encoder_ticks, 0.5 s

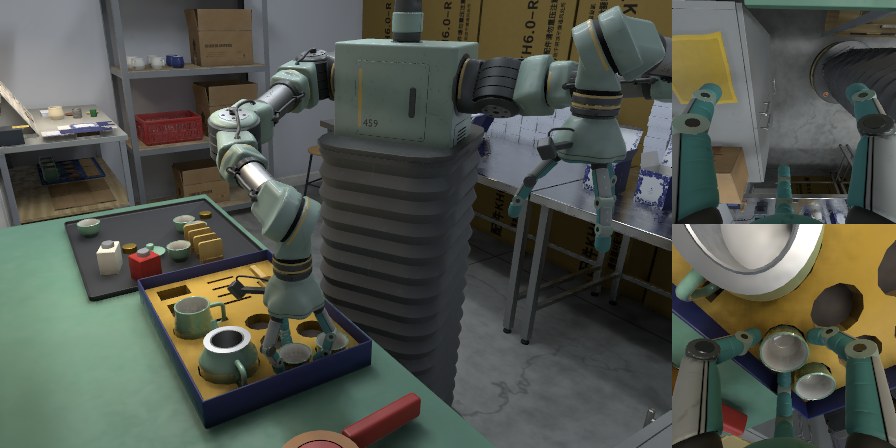R joints 79 -1 -99 58 -122 92 41, 562 41 939, 0 0 -100, -99 14 0, 58, tips 0 -37 146, 32 19 146, -31 19 146. L joints 124 75 -109 117 -118 121 -90, 376 405 1180, 0 0 -100, 0 -100 0, 142, tips 0 82 147, 71 -41 147, -71 -41 147. Torso joints 490. Base. Camera 1157 428 1456, -82 -43 -38, -47 88 0
2950,2040,925,2713,656,3091,2518,58,0,-37,146,32,19,146,-31,19,146,3456,2903,804,3384,703,3428,1026,142,0,82,147,71,-41,147,-71,-41,147,490,0,0,2048

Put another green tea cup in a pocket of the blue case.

3027,2166,933,2943,663,3144,2578,61,0,-38,146,33,19,146,-34,20,146,3456,2902,804,3385,703,3428,1028,142,0,82,147,71,-41,147,-71,-41,147,490,0,0,2048
